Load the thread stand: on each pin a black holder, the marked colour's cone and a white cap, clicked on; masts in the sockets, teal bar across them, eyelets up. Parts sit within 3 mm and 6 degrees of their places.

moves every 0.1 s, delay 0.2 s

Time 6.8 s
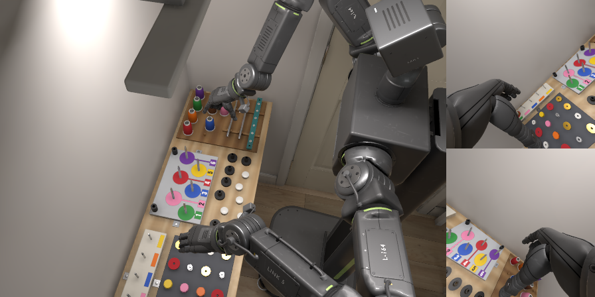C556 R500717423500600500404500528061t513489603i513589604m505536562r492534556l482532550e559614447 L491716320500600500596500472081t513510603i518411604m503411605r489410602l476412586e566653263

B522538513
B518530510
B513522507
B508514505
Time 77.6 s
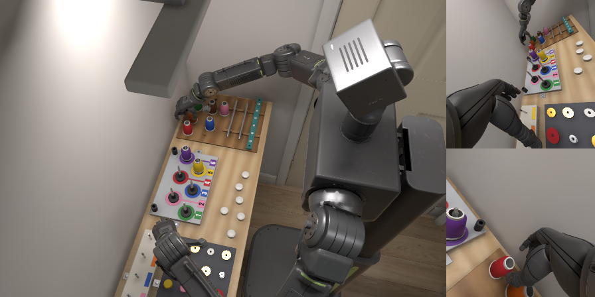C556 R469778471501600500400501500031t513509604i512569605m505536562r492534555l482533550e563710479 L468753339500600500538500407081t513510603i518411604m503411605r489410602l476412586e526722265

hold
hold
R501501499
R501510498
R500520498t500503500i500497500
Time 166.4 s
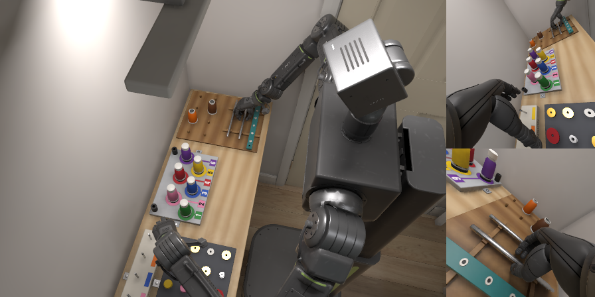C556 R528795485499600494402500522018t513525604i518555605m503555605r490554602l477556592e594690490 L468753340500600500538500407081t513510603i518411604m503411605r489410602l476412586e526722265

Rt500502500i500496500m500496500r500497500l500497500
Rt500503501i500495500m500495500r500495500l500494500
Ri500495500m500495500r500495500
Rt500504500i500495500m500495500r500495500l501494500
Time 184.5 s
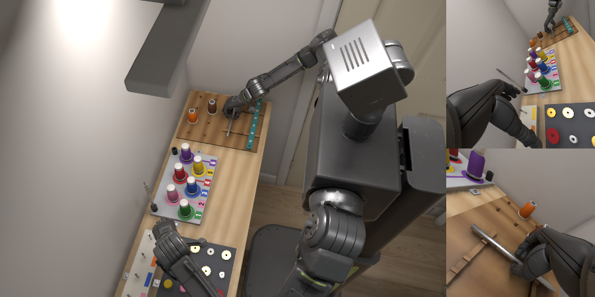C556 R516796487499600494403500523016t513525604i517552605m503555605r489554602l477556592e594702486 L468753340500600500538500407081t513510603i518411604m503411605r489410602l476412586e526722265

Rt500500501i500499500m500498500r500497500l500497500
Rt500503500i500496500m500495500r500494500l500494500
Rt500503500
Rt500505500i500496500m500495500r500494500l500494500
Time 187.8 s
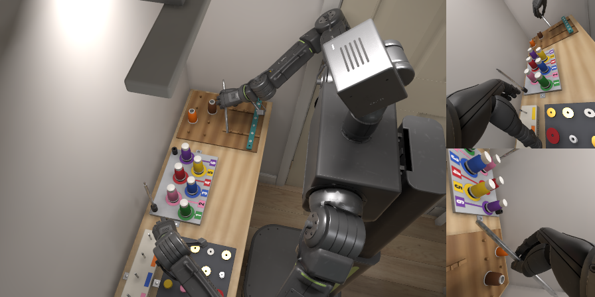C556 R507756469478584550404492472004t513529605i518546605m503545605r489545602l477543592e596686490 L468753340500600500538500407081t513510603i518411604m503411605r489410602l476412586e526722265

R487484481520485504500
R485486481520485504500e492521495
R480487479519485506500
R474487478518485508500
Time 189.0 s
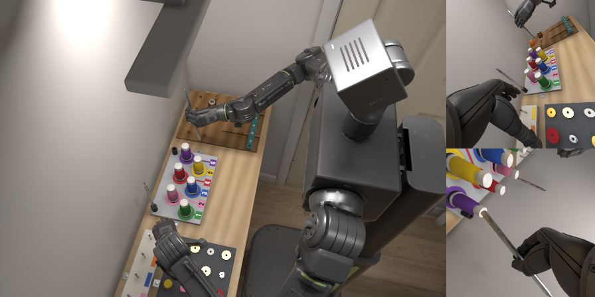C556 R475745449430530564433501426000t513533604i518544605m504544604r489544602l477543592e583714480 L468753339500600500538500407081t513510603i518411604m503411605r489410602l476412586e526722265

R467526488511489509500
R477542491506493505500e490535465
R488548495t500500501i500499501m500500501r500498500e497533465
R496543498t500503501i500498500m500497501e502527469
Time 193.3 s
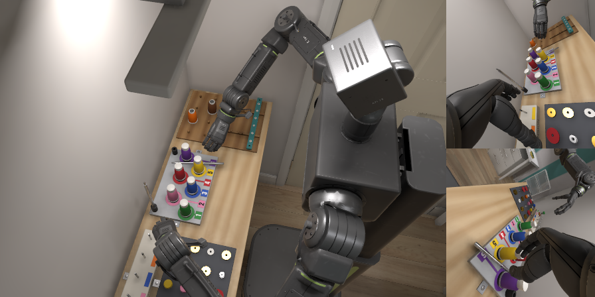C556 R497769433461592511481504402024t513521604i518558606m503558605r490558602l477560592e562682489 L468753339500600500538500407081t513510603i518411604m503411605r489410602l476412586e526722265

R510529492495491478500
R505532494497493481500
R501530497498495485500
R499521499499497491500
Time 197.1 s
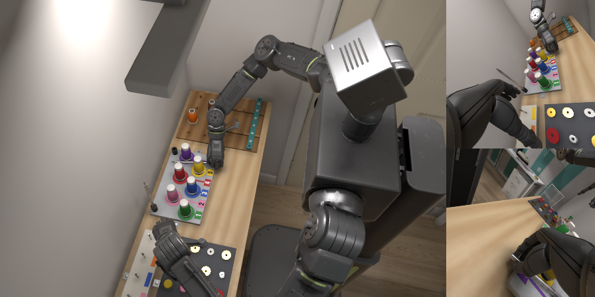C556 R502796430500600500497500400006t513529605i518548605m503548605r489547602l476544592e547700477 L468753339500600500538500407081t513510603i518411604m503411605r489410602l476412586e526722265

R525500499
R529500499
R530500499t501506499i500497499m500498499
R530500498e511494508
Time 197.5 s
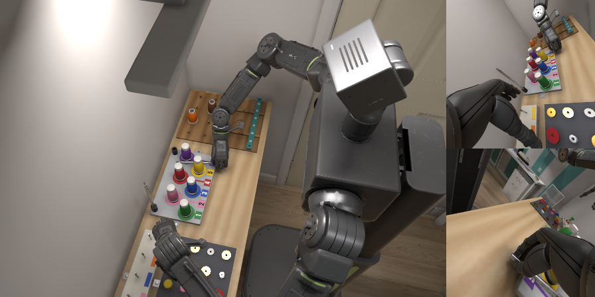C556 R508796430499600500497500400006t513529605i518548606m503548605r489548603l476544592e550699479 L468753339500600500538500407081t513510603i518411604m503411605r489410602l476412586e526722265

R526501496500502501500
R522502495500504502500
R518503493501505503500
R515502492501506503500
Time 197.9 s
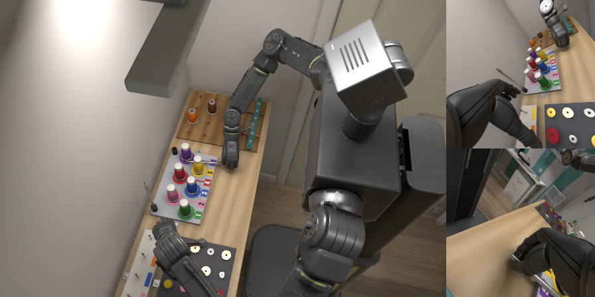C556 R517796429499600500496500400006t513529605i518548605m503548605r489547603l476544592e554698482 L468753339500600500538500407081t513510603i518411604m503411605r489410602l476412586e526722265

R514502491501507504500
R513502490500507504500
R513503490500507504500e500500500
R514503490500507504500e499499500
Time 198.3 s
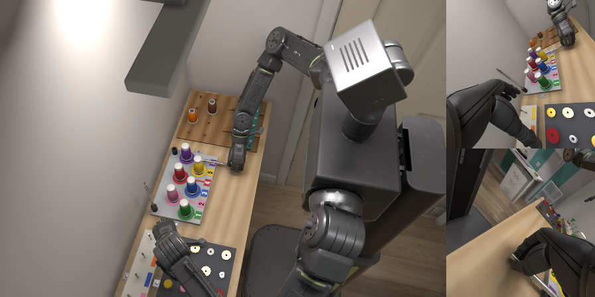C556 R522797426495600502488501401006t513529605i518548606m503548605r489547602l476544592e556696483 L468753339500600500538500407081t513510603i518411604m503411605r489410602l476412586e526722265

R515503490500506504500e506504501
R513502490500506504500e514509502
R512502493e519511503
R511502495
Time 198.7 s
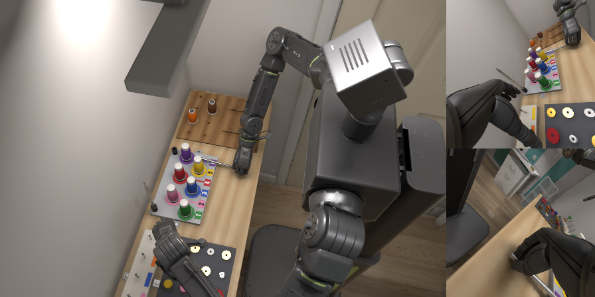C556 R526798423490600503481501402006t513529605i518548606m503548605r489547602l476544592e557696484 L468753339500600500538500407081t513510603i518411604m503411605r489410602l476412586e526722265

hold
R505502499
R503502500500500500500
R502502500
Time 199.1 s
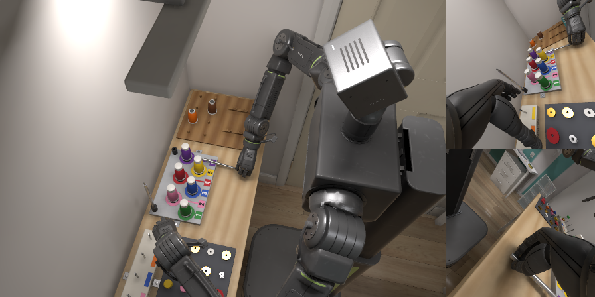C556 R529799421489599503478500402006t513529605i518548605m503548605r489547602l476544592e563699485 L469753339500600500538500407081t513510603i518411604m503411605r489410602l476412586e526722265

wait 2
Rt500503499i500498499m500499499
R502501500t501500500i500499500m500499500r500499500
Rt500499500i500501500m500501500r500501500l500501500
R502500500t500498500i500502500m500502500r500502500l500502500
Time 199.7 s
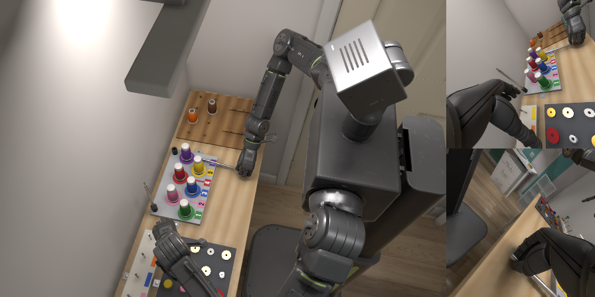C556 R529799421489599502478500403006t512529605i518548605m503548605r489547602l476544592e563699485 L468753339500600500538500407081t513510603i518411604m503411605r489410602l476412586e526722265

R501499500t500498500i500503500m500503500r500503500l500503500
R500497500t500497500i500504500m500504500r500504500l500504500
R498490500t500491499i500509500m500508500r500510500l499511500
R495483501t500493499r500508500l500509500
R484476504500501499500t500496499i500505500r500506500l500507500e498486504
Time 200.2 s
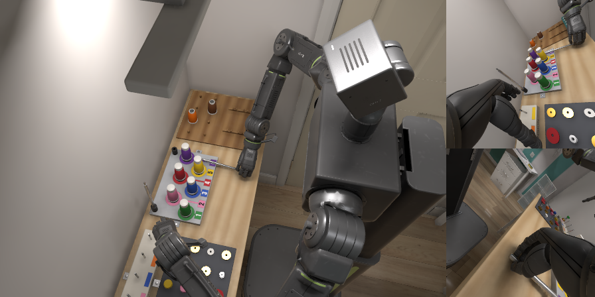C556 R529798421489599502478500403012t512526605i518550605m503551605r489550603l477547592e563699485 L468753339500600500538500407081t513510603i518411604m503411605r489410602l476412586e526723265

R471472508500502498500l501506500e492483503
R459476511499503497500t500501500e487487500
R453483513499503497500e483494496
R458490511499503497500e483500494
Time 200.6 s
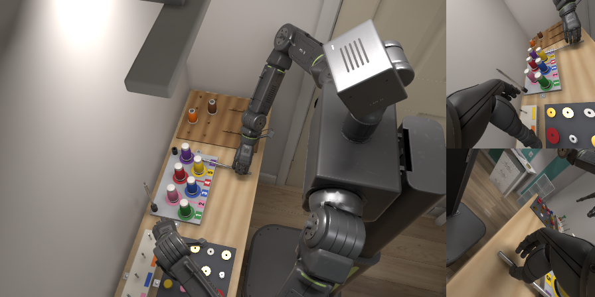C556 R524792423490599503477500403025t512520604i518558605m503557605r489558603l476557592e563695486 L469753339500600500538500407081t513510603i518411604m503411605r489410602l476412586e526722265

R468494508499502498500
R483496504
R493498502
R499499501500501500500
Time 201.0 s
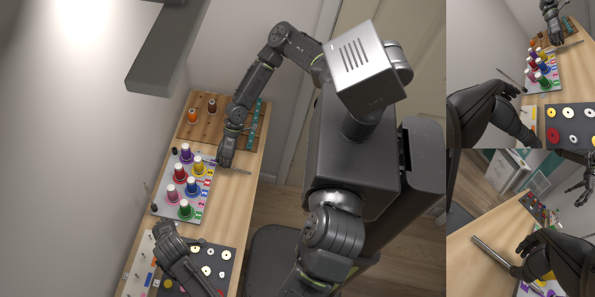C556 R510787427494600502474500404024t512521604i518558605m503557605r489558603l477560592e558693485 L468753340500600500538500407081t513510603i518411604m503411605r489410602l476412586e526722265

hold
hold
hold
R501509498
R500517497500499500500t500502500i500498500m500498500r500496500l500497500
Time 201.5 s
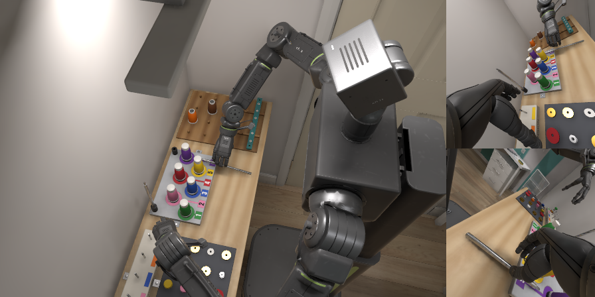C556 R508787428494600502473500404024t512521604i518558605m503557605r489558603l477560592e557694485 L468753339500600500538500407081t513510603i518411604m503411605r489410602l476412586e526722265

R500523497i500499500m500499500l500496500
R500523498t500505500i500498500
R500519499t500501500
R500513500t500503500i500498500m500499500
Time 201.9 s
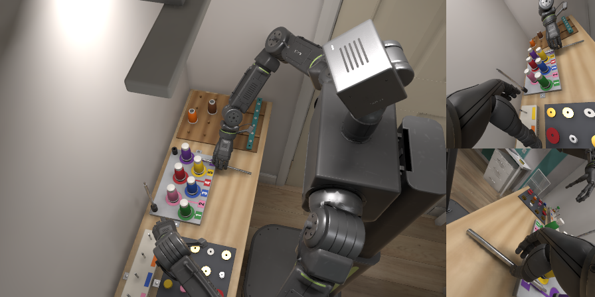C556 R508793427494600502474500404021t513523604i518556605m503556605r489555603l477557592e556697483 L468753339500600500538500407081t513510603i518411604m503411605r489410602l476412586e526722265

Rt500501500m500498500
Rt500503500m500499500
Rt500504499i500498500m500499500
Rt500502500i500496500m500496500r500497500l500497500
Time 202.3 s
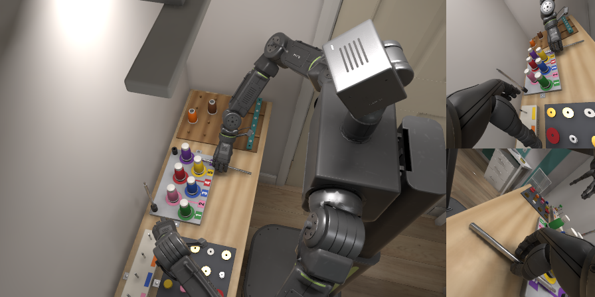C556 R507797427494600502474500404017t513525604i518555605m503555605r489554603l477556592e556701481 L468753339500600500538500407081t513510603i518411604m503411605r489410602l476412586e526722265

Rt500503500i500495500m500495500r500494500l500495500
Ri500495500m500495500l500495500
Rt500503500i500495500m500495500r500494500l500495500
Rt500502500i500495500m500495500r500493499l500495500
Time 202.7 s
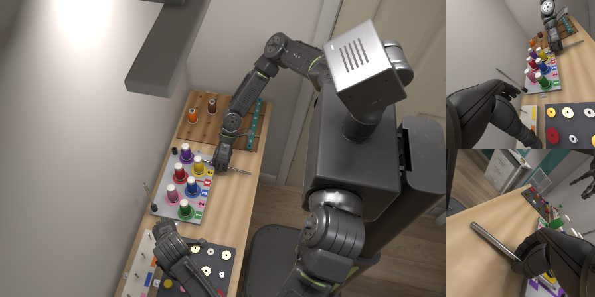C556 R507797427494600502474500404010t513528604i518551605m503551605r489550603l477553592e556701481 L468753339500600500538500407081t513510603i518411604m503411605r489410602l476412586e526722265

Rt500499500i500499500m500495500r500497499l500495500
Rm500495500r501500499l500495500
Rt500503499i500498499m500500499r501499500l500495500
Rt500508498i499495499m500500499
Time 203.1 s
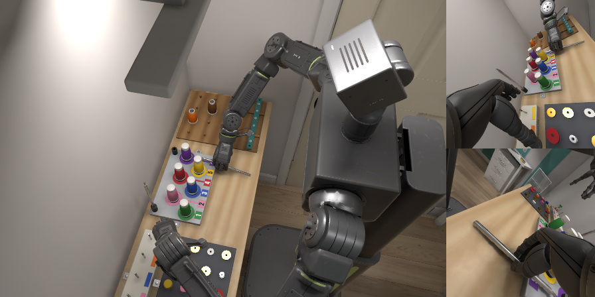C556 R507797427494600502474500404007t513527605i518548606m503546606r489545602l477547592e556701481 L468753339500600500538500407081t513510603i518411604m503411605r489410602l476412586e526722265

Ri499496499r500499500
Rt500506499r500499499
Ri500496499r500498499
Rr500499499
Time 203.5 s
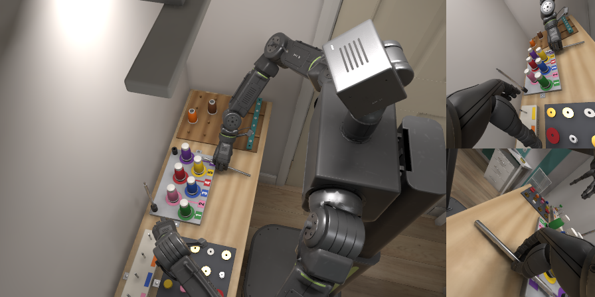C556 R507797427494600502474500404006t513528604i517547606m503547605r490546603l476543592e556701481 L468753339500600500538500407081t513510603i518411604m503411605r489410602l476412586e526722265

hold
hold
R501489499
R501476500e500482507
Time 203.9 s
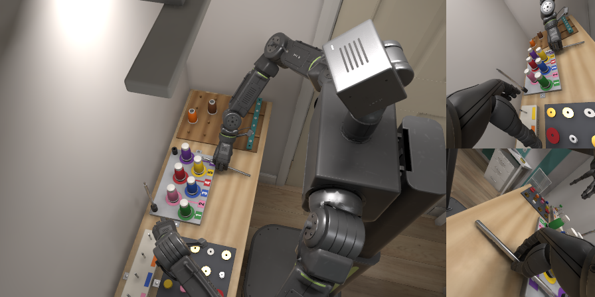C556 R507797427494600502474500404006t513528605i518547606m503547605r489545602l477543592e556701481 L468753339500600500538500407081t513510603i518411604m503411605r489410602l476412586e526722265

R499457501r500501500e503470512
R499445504501500501500e509464515
R498446506503501507500e516464516
R497453508505502514500
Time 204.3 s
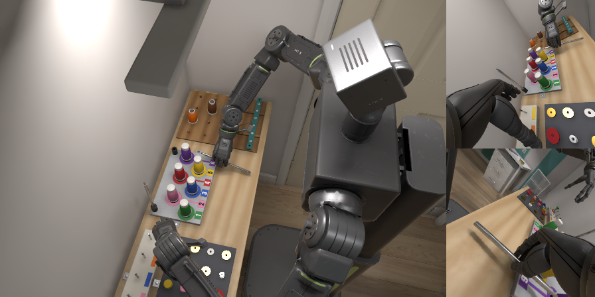C556 R507788427494600502474500404006t513528605i518547606m503547605r489546602l477543592e556696483 L468753339500600500538500407081t513510603i518411604m503411605r489410602l476412586e526722265

R496460509506503520500
R494463510507503522500
R494466511507503523500
R492467512507503523500
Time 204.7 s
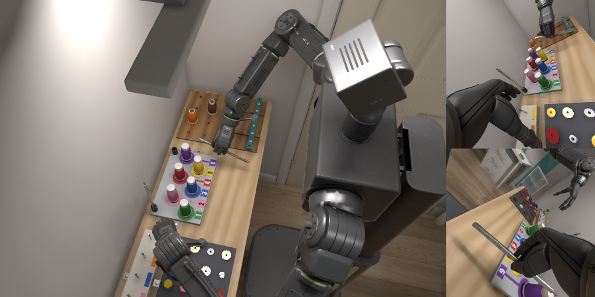C556 R505772431478597508471502404006t513528605i518547606m503547605r489547602l477543592e563685489 L468753339500600500538500407081t513510603i518411604m503411605r489410602l476412586e526722265

R492468513508503524500
R491469514508503524500
R490470513508504524500
R488473512508504524500
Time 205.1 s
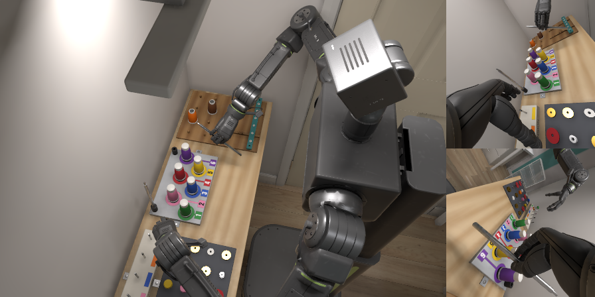C556 R502760435453587518467501406006t513528605i518547606m503547605r489547602l477543592e576684491 L468753340500600500538500407081t513510603i518411604m503411605r489410602l476412586e526722265

R486476511508503524500
R482479509509503523500
R476480508510504523500
R469482506511505522500
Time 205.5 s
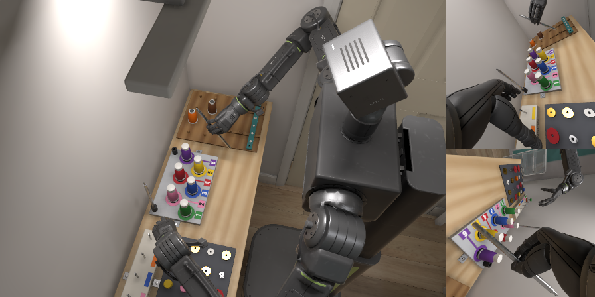C556 R497751440433569528463501407006t513528605i518547606m503547605r489547602l477543592e584685491 L469753339500600500538500407081t513510603i518411604m503411605r489410602l476412586e526722265

R461485504512506522500
R453490501513506521500
R448495499513507520500e462535486
R445499497514507520500e459537482
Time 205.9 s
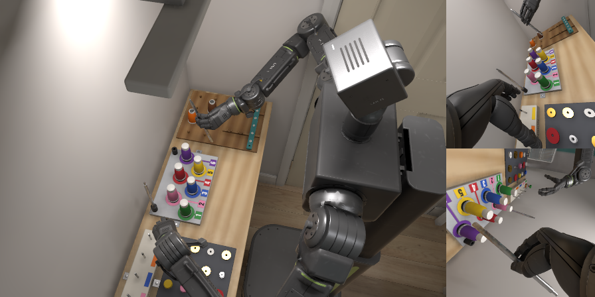C556 R485745443420546539457502410006t513528605i518547606m503547605r489547602l477543592e582690490 L468753340500600500538500407081t513510603i518411604m503411605r489410602l476412586e526722265

R447504497514507520500
R453511496513506519500
R466529496509504513500
R478546497
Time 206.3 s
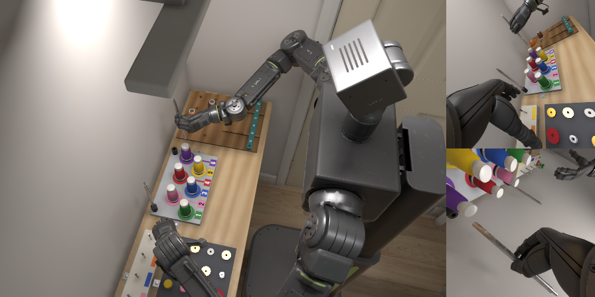C556 R466744443416520551449505414006t513528605i518547606m503547605r489547602l477543592e569702485 L468753340500600500538500407081t513510603i518411604m503411605r489410602l476412586e526722265

R490550498e487529477
R497542499
R500526499
hold
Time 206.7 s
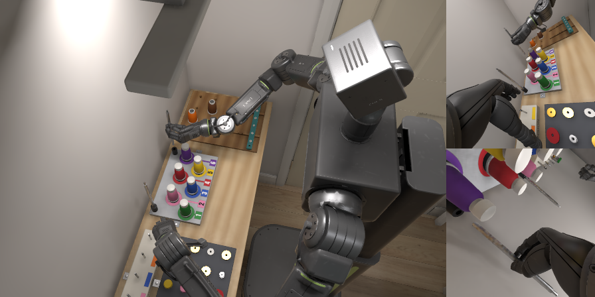C556 R458758442416509554446505416006t513528605i518547606m503547605r489547602l477543592e563715476 L468753339500600500538500407081t513510603i518411604m503411605r489410602l476412586e526722265

hold
hold
hold
hold
hold
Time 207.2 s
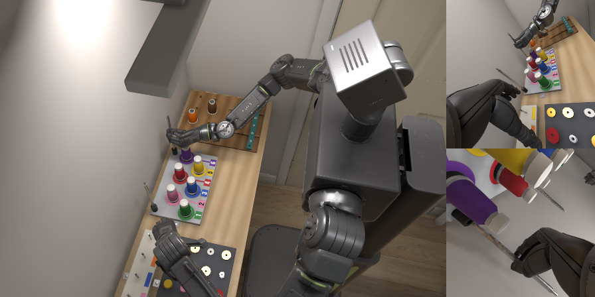C556 R458763442416510554446506416006t513528605i518547606m503547605r489547602l477543592e561718474 L468753339500600500538500407081t513510603i518411604m503411605r489410602l476412586e526722265

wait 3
R501500502
R501502502501501500500
R501505502
R501507501
R501508500
R501507500
